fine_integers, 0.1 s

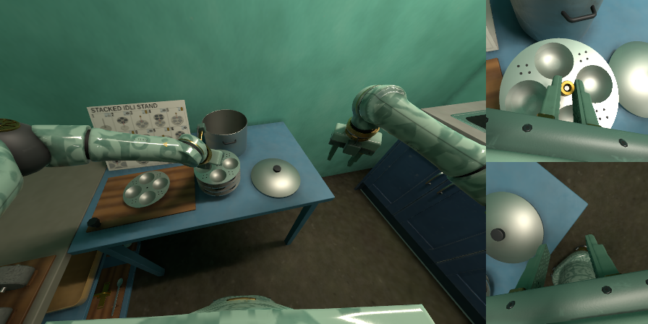R 486 -333 243, 14 -11 -98, -51 -86 2, 50. L 578 89 167, 61 -20 -76, -31 -95 0, 16. Base. Head -2 47. Camera 129 -3 623, 68 -2 -73, -3 -100 0
48568,-33304,24259,29567,-7998,2477,4972,57843,8928,16711,28165,-4534,10323,1592,0,0,0,-338,8211

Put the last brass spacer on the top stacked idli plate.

48567,-33314,24253,29568,-7998,2478,4972,57843,8928,16390,28160,-4539,10322,0,-12,7,-3,-342,8210
